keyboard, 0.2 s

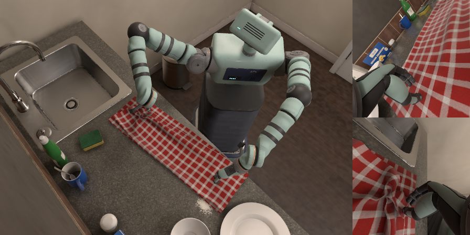R -109 1136 730, 18 98 -12, -26 17 95, 12, tips 13 28 104, 17 53 105, 3 53 105. L 215 1139 390, 0 100 0, 92 0 38, 28, tips 12 -19 104, 18 -60 105, 4 -60 105. Camera 1159, 2 86 51, 100 -2 0

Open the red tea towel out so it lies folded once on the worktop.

R> f5 z5 L> f6 s1
